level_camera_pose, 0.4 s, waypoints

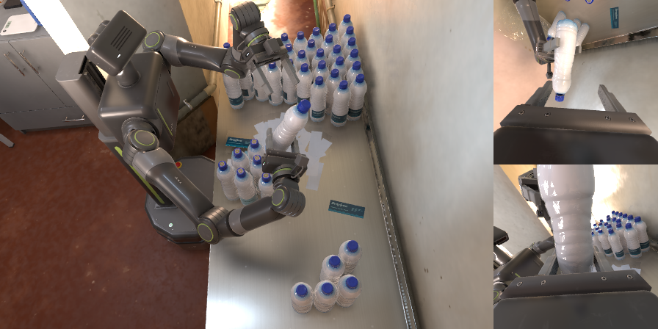R -14 783 561, -3 5 100, 91 41 1, 59. L -1 682 651, 40 50 -77, 71 35 60, 90. Camera 1151, -12 85 51, 99 14 0
R497696390497505600591541501059 L500670413540550423571535560090

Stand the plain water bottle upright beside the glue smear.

R491706370506509599595530491048 L499670413540550423571535560090
